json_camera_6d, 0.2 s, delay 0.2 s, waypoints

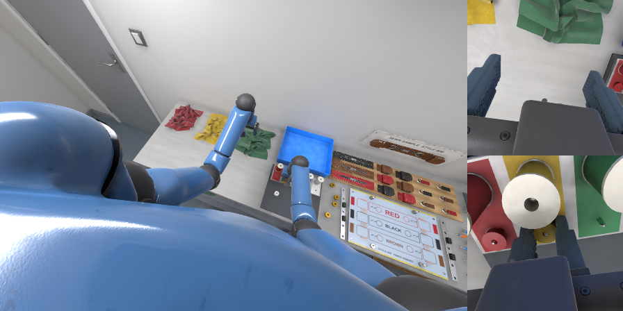R 310 143 940, 1 48 88, 93 31 -18, 25. L 63 -134 827, 7 30 95, 93 32 -17, 94. Base. Camera 1752, 0 -47 -88
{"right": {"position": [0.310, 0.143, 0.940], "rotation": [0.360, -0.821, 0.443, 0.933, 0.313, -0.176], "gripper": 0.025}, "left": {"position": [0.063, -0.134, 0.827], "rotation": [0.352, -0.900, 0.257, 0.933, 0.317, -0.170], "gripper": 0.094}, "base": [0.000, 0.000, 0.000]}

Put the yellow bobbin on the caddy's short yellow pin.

{"right": {"position": [0.311, 0.143, 0.940], "rotation": [0.360, -0.822, 0.440, 0.933, 0.317, -0.170], "gripper": 0.035}, "left": {"position": [0.063, -0.134, 0.828], "rotation": [0.352, -0.900, 0.257, 0.933, 0.317, -0.170], "gripper": 0.094}, "base": [0.000, 0.001, 0.000]}
